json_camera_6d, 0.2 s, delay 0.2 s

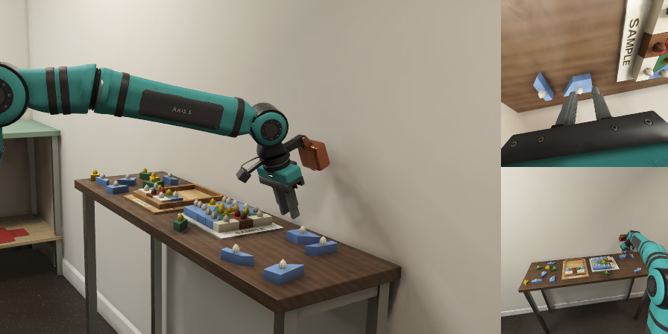R 92 103 1369, 26 88 39, -58 -18 79, 28. Camera 437, 3 -98 -19
{"arm": {"position": [0.092, 0.103, 1.369], "rotation": [-0.771, 0.432, -0.469, -0.583, -0.181, 0.792], "gripper": 0.028}}

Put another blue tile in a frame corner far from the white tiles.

{"arm": {"position": [0.163, 0.125, 1.300], "rotation": [-0.746, 0.494, -0.446, -0.588, -0.178, 0.789], "gripper": 0.028}}
